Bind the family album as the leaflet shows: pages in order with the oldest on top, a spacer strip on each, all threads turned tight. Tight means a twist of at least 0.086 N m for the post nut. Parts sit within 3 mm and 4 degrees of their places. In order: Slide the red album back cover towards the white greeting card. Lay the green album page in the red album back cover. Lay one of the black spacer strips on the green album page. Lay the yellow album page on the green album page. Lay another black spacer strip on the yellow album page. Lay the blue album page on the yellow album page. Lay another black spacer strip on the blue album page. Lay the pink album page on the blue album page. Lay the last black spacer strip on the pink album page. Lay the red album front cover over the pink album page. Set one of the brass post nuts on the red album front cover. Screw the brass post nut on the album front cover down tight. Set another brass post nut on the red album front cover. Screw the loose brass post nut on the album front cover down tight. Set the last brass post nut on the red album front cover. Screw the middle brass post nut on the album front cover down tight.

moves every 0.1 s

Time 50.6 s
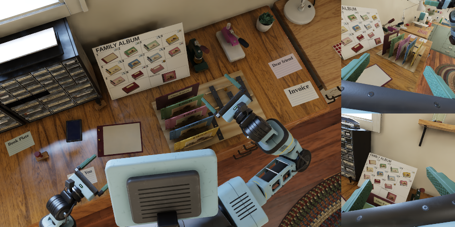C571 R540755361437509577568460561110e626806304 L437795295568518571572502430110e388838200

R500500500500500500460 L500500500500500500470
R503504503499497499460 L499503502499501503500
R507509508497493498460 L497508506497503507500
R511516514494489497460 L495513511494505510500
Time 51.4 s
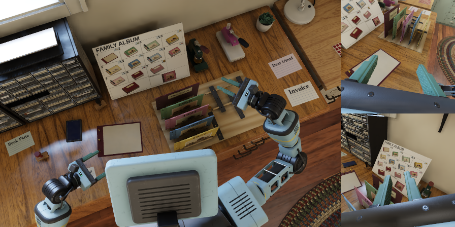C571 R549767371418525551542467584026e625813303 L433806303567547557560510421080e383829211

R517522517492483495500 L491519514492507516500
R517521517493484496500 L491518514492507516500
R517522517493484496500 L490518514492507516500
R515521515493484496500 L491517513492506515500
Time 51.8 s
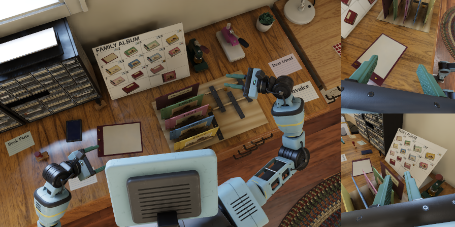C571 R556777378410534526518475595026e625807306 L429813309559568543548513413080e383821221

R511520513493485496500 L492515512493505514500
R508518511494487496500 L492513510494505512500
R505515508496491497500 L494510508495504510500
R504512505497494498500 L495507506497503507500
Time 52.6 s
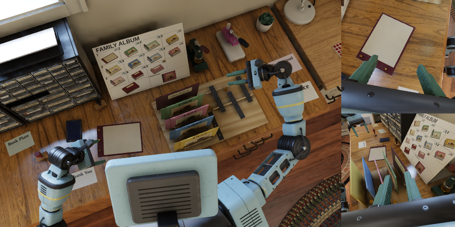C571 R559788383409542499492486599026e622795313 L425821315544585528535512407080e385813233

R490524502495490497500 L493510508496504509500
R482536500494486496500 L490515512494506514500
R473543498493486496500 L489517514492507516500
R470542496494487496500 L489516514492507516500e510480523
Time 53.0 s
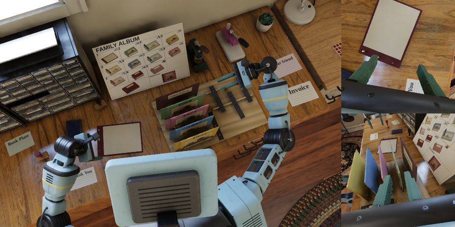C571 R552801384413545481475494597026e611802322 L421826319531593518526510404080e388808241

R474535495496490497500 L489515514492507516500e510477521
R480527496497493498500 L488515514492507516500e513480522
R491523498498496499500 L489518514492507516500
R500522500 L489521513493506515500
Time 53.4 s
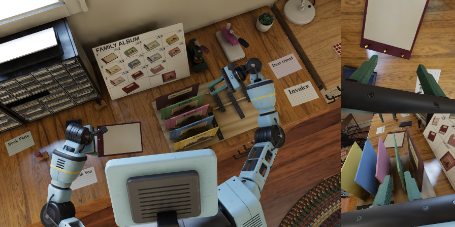C571 R544814382417547468464500593026e603807326 L416834325509599504514503401080e394800250

R504525501 L493524509496504510500
R502529501 L497525503
R498526500 L499518500500500501500
R496518498
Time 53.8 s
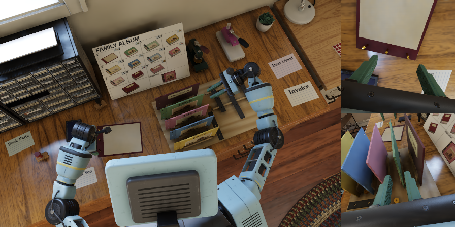C571 R544825382417547468464500593026e603811325 L414843328500600500511500401080e397802253

R497509498
hold
hold
hold
L503510502500501500490
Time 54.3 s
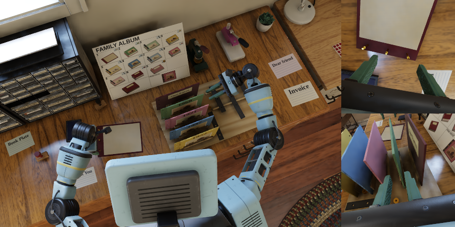C571 R543828382418547468464500593026e603812324 L415843328500600500511500401080e397802253

L506521503
L505525503
L502521501
R500500500 L501512500
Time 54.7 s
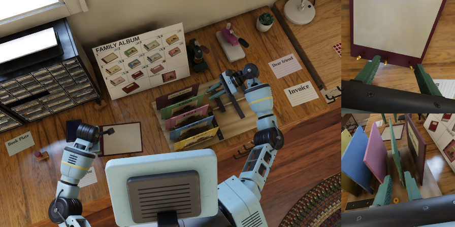C571 R544828382418547468464500593026e603812324 L416852329500600500510500400070e399806254

L500505500
hold
L500500500500500500479
hold
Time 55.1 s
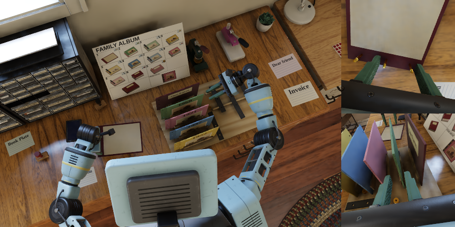C571 R544828382418547468464500593026e603812324 L416853329500600500510500400066e399806253

hold
hold
hold
hold
L498499502500505500500
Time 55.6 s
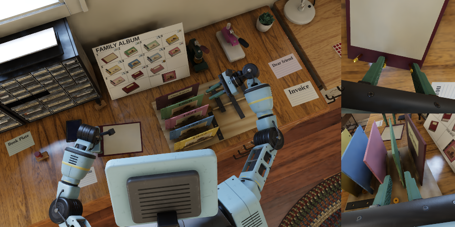C571 R544828382418547468464500593026e603812324 L416853329500600500509500400054e399806253

L495499504500510500500
L494499505500514500500
L495499505500515499500
L495499506500515499500
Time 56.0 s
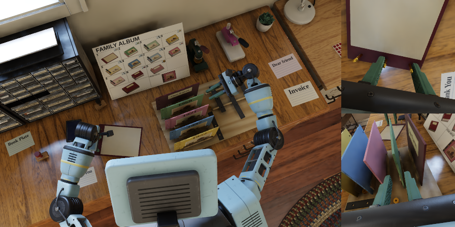C571 R544828382418547468464500593026e603812324 L414853331501600500488500401054e400805255

L495499506501515500500
L496499507501516500500
L496500506500516500500
L497500506500516500500
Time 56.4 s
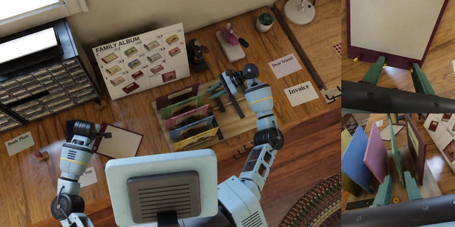C571 R544828382418547468464500593026e603812324 L412853334500600500465500406054e401803257

L498500506500515500500
L499499506500515500500
L500499506500516500500
L501500506500516500500
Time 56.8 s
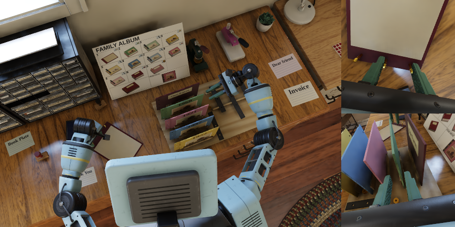C571 R544828382418547468464500593026e603812324 L412853336500600500444500417054e404801259

L501500506500515500500
L501500505500513500500
L502500503500510500500
L501500502500506500500
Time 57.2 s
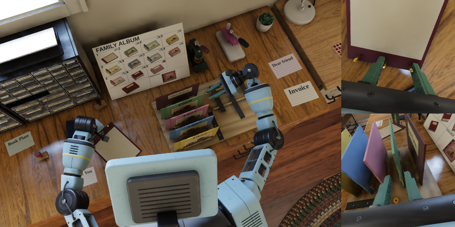C571 R544828382418547468464500593026e603812324 L413853338501600500431500428054e406800261

L500500501500502500518
hold
hold
hold
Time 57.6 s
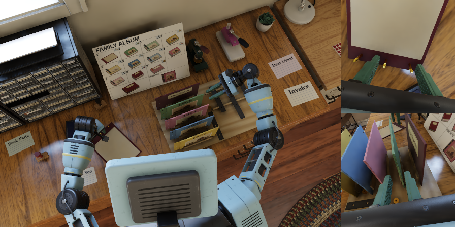C571 R544828382417547468464500593026e603812324 L413853338501600500430500428072e407800261

hold
hold
L499486500
L498472499500499500461
L492469495501494498500
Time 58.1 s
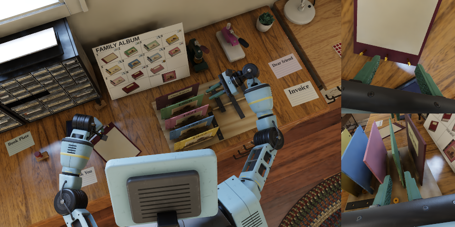C571 R544828382417547468464500593026e603812324 L412845338501600500431501427064e406797261

L485476490501488495500
L480483487502485494500
L479489486502483493500
L478494485501482493500
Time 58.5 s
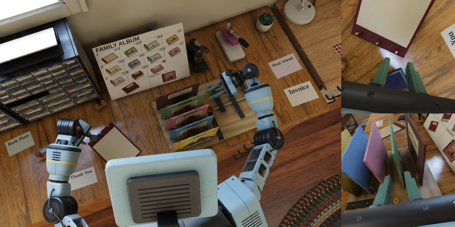C571 R544828382417547468464500593026e603812324 L403839332509599504450508414033e397796255

L478494485501483493500
L477493486502483493500
L477493486502483493500
L477493486502482494500
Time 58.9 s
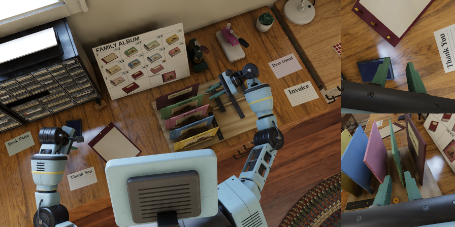C571 R544828382417547468464500593026e603812324 L393836326518598510475514404033e389797246

L478493486502483494500
L478493487502483493500
L477493487502483493500
L477493486501483493500
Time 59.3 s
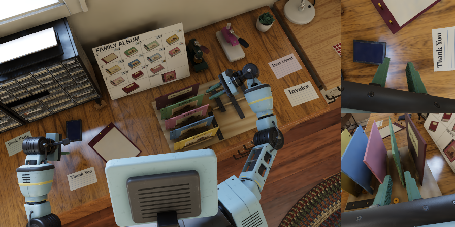C571 R544828382417547468464500593026e603812324 L384833321524595518502518402033e383798237

L477493486501483493500
L477493487502483494500
R498501499 L477493487502482494500
R490507497 L477493486502482493500
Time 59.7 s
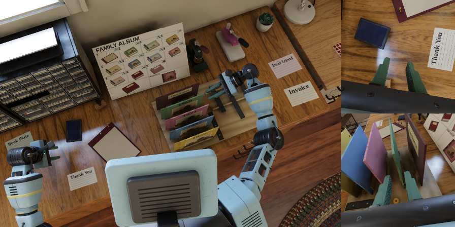C571 R543828382417547469464500593026e603812324 L374830315527592527529519406033e378799228

R481514494499500500491 L476493486502483493500
R475517491 L476492487502483494500
R475516490 L476492487502483494500
R477514491 L476493487502483493500
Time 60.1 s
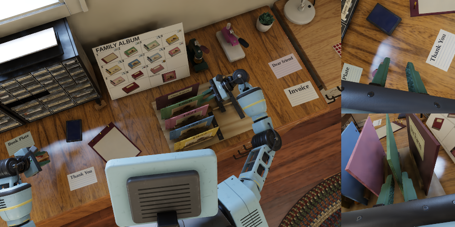C571 R533835378418547468464501593017e602816323 L363826309528589537554518417033e375799220

R481511492500500500483 L476493487502483493500
R488507496 L476493487502483494500
R496503498 L476492486502483494500
L476493486501483493500
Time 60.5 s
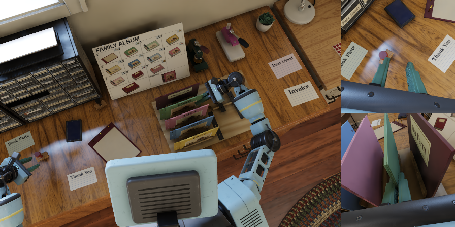C571 R529836377417546468464500593004e601819322 L353823303526585546574513434033e372799213

L476493487501482493500
L476493488502483494500
L475492487502483494500
L475493486502483494500
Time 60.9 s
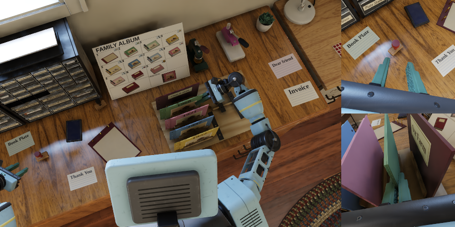C571 R529836377417546468464500593004e602819322 L342820298521581554590506456033e371798206

L476493487502483494500
L480494489502486495500
L486496493501490496500
L492498496500495498500
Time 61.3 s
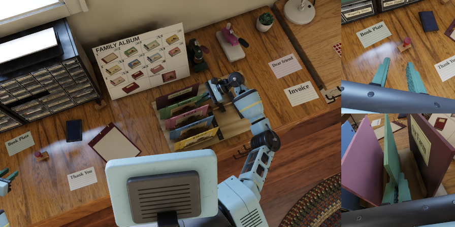C571 R529836377417546468464500593004e602819322 L335818294517579559596500472033e370797202

hold
hold
L500501500500500500500
R500501500
R502491501
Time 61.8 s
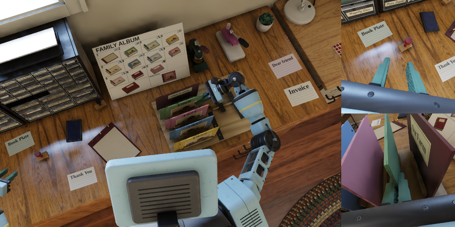C571 R529836377417546468464500593004e602819322 L334818293516579559597500474033e370797202

R504477502
R507462503
R508453503
R508448503
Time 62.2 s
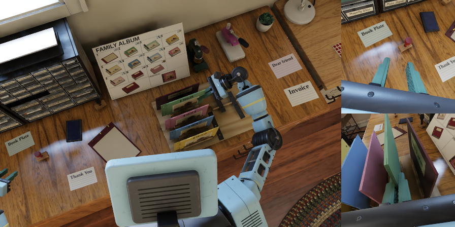C571 R531823378418547468464501593004e602813324 L334818293516579559596500474033e370797202

R507447503
R507447503
R507449503
R506458503
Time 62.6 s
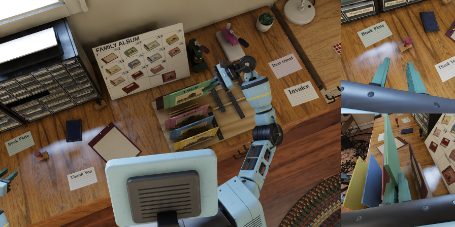C571 R534800379418547468464500593004e600804328 L334818293516579559596500474033e370797202

R504469502
R502484501
R501495500
hold
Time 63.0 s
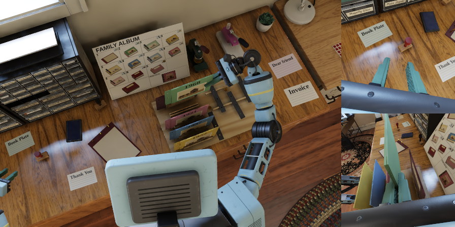C571 R536792379418547468464501593004e599801330 L334818293516579559596500474033e370797202

R500500500
B500500499
B498501492
B495503479
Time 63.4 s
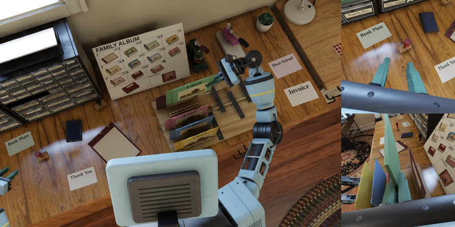C571 R538792379417547469465501594004e600801329 L336818296517579559596500472033e370797203

L501499500 B491506464
B487509451
B485510441
B483512433
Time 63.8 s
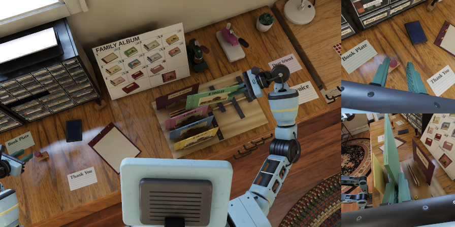C571 R564792366413547482480500598004e615801311 L351818316526579556591500458033e370797217

B483513428
B482513426
B483512429
B484511435
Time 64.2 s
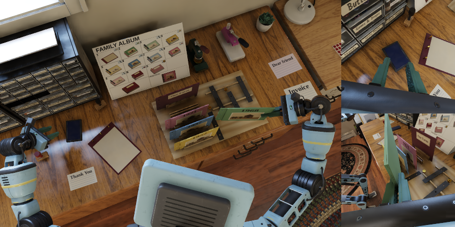C571 R596792343412547502502500600004e634801278 L377817340538579549579500439033e375797239

B486509444
R499500500500499500500 B489507455
B493505469
B497503484
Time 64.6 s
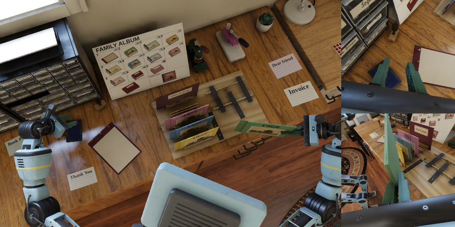C571 R611792328412547512513500599004e642801255 L394817350543579544572500430033e380797252

hold
hold
hold
hold
hold
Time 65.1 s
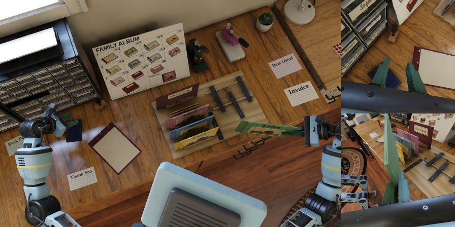C571 R611792328412547512513500599004e642801254 L394818351543579544571500430033e380797253

hold
R487493498496502501500 L499511500
R472485496492503503500 L499524499
R459478495490505504500 L498536499
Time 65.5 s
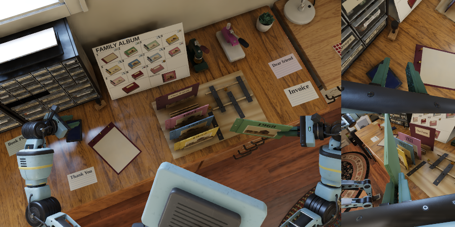C571 R603788327412546511517508598004e642801254 L394824351543579544571500430033e380799252

R453476495488506504500 L497539499
R450476494486506505500 L498535499
R449478493486506505500 L498525499
R448480493486506505500 L499514499
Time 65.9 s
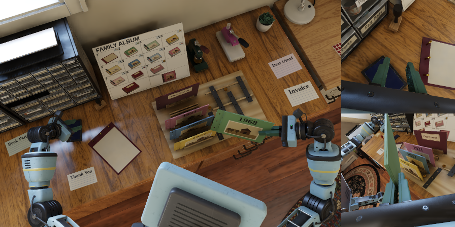C571 R582778324410542511525529593004e641801257 L393838350543579544571500430033e380805250

R446482493486507505500
R446485494485507505500 L500500500
R446487494485507505500
R445489494485507506500
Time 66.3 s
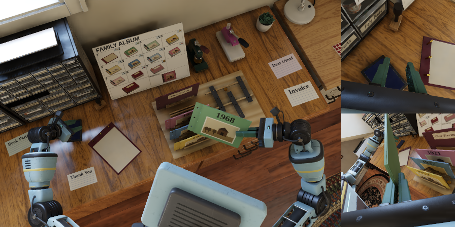C571 R558772322408538511531550581004e636801262 L393838350543579544571500430033e380805250

R445491493485507506500
R445494493485507505500
R444495494486507505500
R444497494485507505500
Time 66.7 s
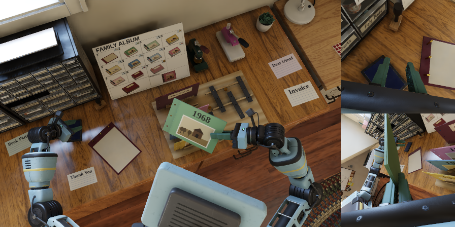C571 R534769319407534512534569564004e630800269 L393838350543579544572500430033e380805250

R444499494485507505500
R445503494485508505500
R446506494486508505500
R446509494486507505500
